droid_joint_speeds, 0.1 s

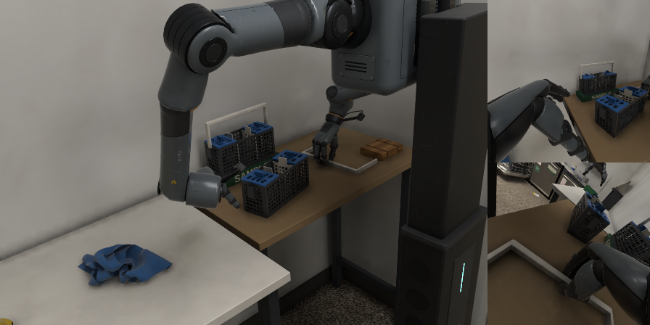R joints 12 42 -38 84 82 -58 -79, 437 -213 17, -1 1 -100, 1 100 1, 15, tips 17 29 124, 25 59 125, 6 62 124, -13 40 67. L joints 1 100 -68 101 -130 -46 -126, 313 349 178, 21 -61 -77, -95 6 -31, 96, tips 17 13 122, 29 -106 123, 6 -107 125, -18 -107 121. Torso joints 910. Camera -555 944 741, 71 -56 -42, -65 -76 -10

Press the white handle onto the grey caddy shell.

[-0.04, 0.04, 0.01, 0.09, -0.01, 0.00, 0.05, 0.93, 0.000, 0.000, 0.000, -0.002, -0.025, -0.001, 0.000, -0.022, 0.000, 0.000, 0.000, 0.000, 0.00, 0.00, 0.00, 0.00, 0.00, -0.01, 0.00, 0.00, 0.000, 0.000, 0.000, 0.000, 0.000, 0.000, 0.000, 0.000, 0.000, 0.000, 0.000, 0.000, 0.000]
